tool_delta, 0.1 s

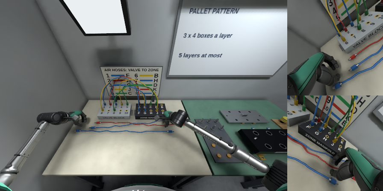R 145 562 365, -4 100 -2, 1 2 100, 18, tips 15 30 125, 23 64 126, 7 64 126, -10 40 66, -21 39 59. L -412 561 368, 3 100 -1, -1 -1 -100, 18, tips 15 -30 124, 24 -63 125, 6 -63 125, -10 -40 66, -21 -39 59. Base. Head 0 40. Camera 617, 0 65 76, 100 0 0

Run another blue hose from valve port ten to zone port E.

R501488508500500500501t500501500i500500500r500500500l500500500 L501512508500500500499t500500500i500501500m500500500r500500500l500500500 B500500500
